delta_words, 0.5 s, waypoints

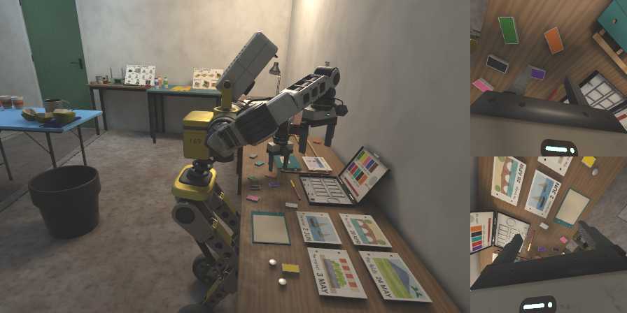R 265 289 818, 1 100 0, -82 1 -57, 110. L 217 520 1152, 0 100 0, 93 0 37, 65. Base. Camera 596, 2 38 93, 100 -4 0

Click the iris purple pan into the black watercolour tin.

R left 11 up 1 near 44 cw 6 L left 14 down 31 near 42 tipnear 1 cw 4 B500500500
